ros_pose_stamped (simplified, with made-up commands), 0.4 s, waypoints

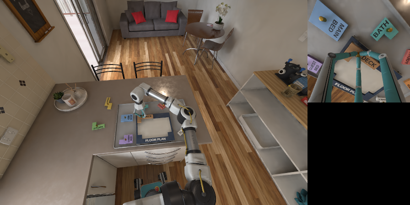R 631 -23 55, -2 -2 -100, 5 -100 2, 8, tips 0 -11 199, 8 4 199, -9 5 199. Base. Camera 89 -20 960, 59 -12 -80, -20 -98 0
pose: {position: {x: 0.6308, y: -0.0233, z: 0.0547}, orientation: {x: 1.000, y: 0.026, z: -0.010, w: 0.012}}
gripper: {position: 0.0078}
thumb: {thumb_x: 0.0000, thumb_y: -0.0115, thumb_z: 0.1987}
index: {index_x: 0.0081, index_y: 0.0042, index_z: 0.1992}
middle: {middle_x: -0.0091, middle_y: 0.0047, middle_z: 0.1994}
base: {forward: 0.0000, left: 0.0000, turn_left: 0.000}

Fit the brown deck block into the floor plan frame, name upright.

pose: {position: {x: 0.6307, y: -0.0229, z: 0.0441}, orientation: {x: 1.000, y: 0.025, z: -0.009, w: 0.012}}
gripper: {position: 0.0000}
thumb: {thumb_x: 0.0000, thumb_y: -0.0020, thumb_z: 0.1956}
index: {index_x: -0.0041, index_y: -0.0039, index_z: 0.1940}
middle: {middle_x: 0.0041, middle_y: -0.0041, middle_z: 0.1934}
